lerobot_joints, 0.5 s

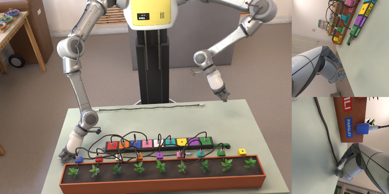R joints 66 38 -128 59 27 -51 84, 750 -455 13, 0 -73 -69, 100 0 0, 8, tips 16 33 134, 17 66 134, 7 47 74, -11 44 67. L joints 74 62 -124 129 14 -88 100, 513 347 135, 0 58 -82, -100 0 0, 9, tips 16 -33 134, 17 -68 136, 7 -48 80, -11 -44 71. Torso joints 803. Base. Camera 1483 -14 995, -76 -3 -65, 1 100 -6
{"right_j1.pos": 65.9, "right_j2.pos": 37.6, "right_j3.pos": -127.7, "right_j4.pos": 58.9, "right_j5.pos": 26.8, "right_j6.pos": -51.4, "right_j7.pos": 84.4, "right_grip.pos": 7, "right_thumb_x.pos": 15.7, "right_thumb_y.pos": 33.0, "right_thumb_z.pos": 133.5, "right_index_x.pos": 16.7, "right_index_y.pos": 66.5, "right_index_z.pos": 134.4, "right_middle_x.pos": 6.9, "right_middle_y.pos": 47.1, "right_middle_z.pos": 73.7, "right_ring_x.pos": -10.5, "right_ring_y.pos": 43.6, "right_ring_z.pos": 67.0, "left_j1.pos": 73.7, "left_j2.pos": 61.7, "left_j3.pos": -124.5, "left_j4.pos": 128.7, "left_j5.pos": 14.3, "left_j6.pos": -88.4, "left_j7.pos": 100.1, "left_grip.pos": 8, "left_thumb_x.pos": 15.7, "left_thumb_y.pos": -33.1, "left_thumb_z.pos": 134.1, "left_index_x.pos": 16.7, "left_index_y.pos": -68.3, "left_index_z.pos": 135.6, "left_middle_x.pos": 6.7, "left_middle_y.pos": -47.5, "left_middle_z.pos": 80.0, "left_ring_x.pos": -10.9, "left_ring_y.pos": -43.5, "left_ring_z.pos": 71.3, "t1.pos": 803.2, "forward.pos": 0.0, "left.pos": 0.0, "turn_left.pos": 0.0}

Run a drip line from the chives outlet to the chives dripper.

{"right_j1.pos": 67.8, "right_j2.pos": 42.0, "right_j3.pos": -122.7, "right_j4.pos": 66.5, "right_j5.pos": 25.3, "right_j6.pos": -55.8, "right_j7.pos": 80.9, "right_grip.pos": 0, "right_thumb_x.pos": 16.6, "right_thumb_y.pos": 43.4, "right_thumb_z.pos": 131.2, "right_index_x.pos": 18.6, "right_index_y.pos": 58.7, "right_index_z.pos": 131.9, "right_middle_x.pos": 7.0, "right_middle_y.pos": 46.8, "right_middle_z.pos": 74.8, "right_ring_x.pos": -10.5, "right_ring_y.pos": 43.4, "right_ring_z.pos": 67.2, "left_j1.pos": 73.8, "left_j2.pos": 61.9, "left_j3.pos": -124.5, "left_j4.pos": 129.0, "left_j5.pos": 14.3, "left_j6.pos": -88.6, "left_j7.pos": 100.1, "left_grip.pos": 9, "left_thumb_x.pos": 15.5, "left_thumb_y.pos": -33.2, "left_thumb_z.pos": 134.1, "left_index_x.pos": 16.6, "left_index_y.pos": -68.5, "left_index_z.pos": 135.6, "left_middle_x.pos": 6.6, "left_middle_y.pos": -47.4, "left_middle_z.pos": 79.9, "left_ring_x.pos": -11.0, "left_ring_y.pos": -42.9, "left_ring_z.pos": 70.9, "t1.pos": 801.9, "forward.pos": 0.1, "left.pos": 0.2, "turn_left.pos": 0.0}
